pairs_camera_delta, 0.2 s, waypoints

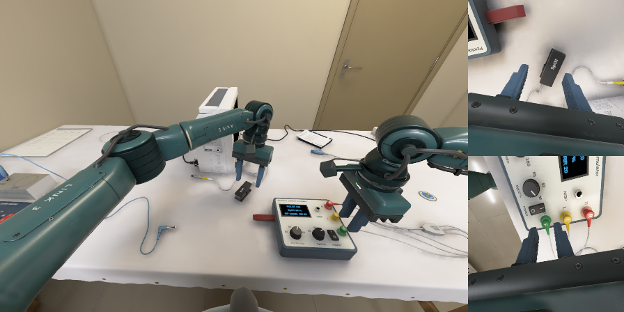R 263 146 367, 1 83 56, 4 -56 82, 25. L 46 76 515, -9 91 41, -89 -25 37, 56. Base. Camera 425, 0 -82 -57

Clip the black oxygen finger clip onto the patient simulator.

R: position x=+0 y=-1 z=+0 rotation rx=-0.1 ry=+0.0 rz=+0.0 | L: position x=+2 y=+14 z=+11 rotation rx=+0.2 ry=+0.2 rz=+0.2 | base forward=+0 left=+1 turn_left=+0.0
